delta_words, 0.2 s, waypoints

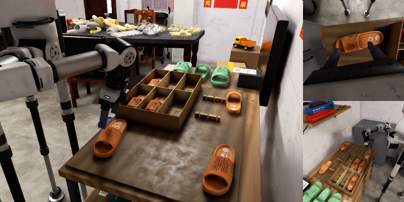R -137 399 657, -24 97 6, 24 0 97, 83. Base. Camera 513, 0 46 89, 100 0 0

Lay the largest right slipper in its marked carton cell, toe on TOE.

R left 7 down 7 near 9 tipaway 0 B500500500
